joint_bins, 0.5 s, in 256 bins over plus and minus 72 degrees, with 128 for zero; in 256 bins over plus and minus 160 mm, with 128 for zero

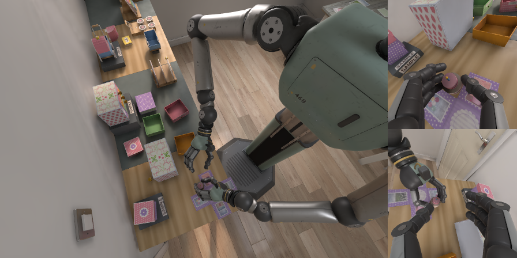R joints 21 65 -74 125 7 -24 102, 444 -125 202, 62 55 -56, 78 -39 48, 64, tips 0 -47 145, 23 35 146, 0 35 146, -23 35 146. L joints 4 19 -40 88 -27 -18 82, 469 -61 65, 41 -71 -58, -91 -29 -29, 31, tips 0 26 144, 23 -21 146, 0 -23 146, -23 -24 147. Torso joints 923. Base. Camera 545 -3 1003, -22 -32 -92, -81 58 -1

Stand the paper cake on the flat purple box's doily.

114 117 119 112 136 140 128 76 128 136 128 128 125 128 128 125 128 128 125 128 115 144 133 142 127 135 130 32 128 128 128 128 128 128 128 128 128 128 128 128 127 128 128 128
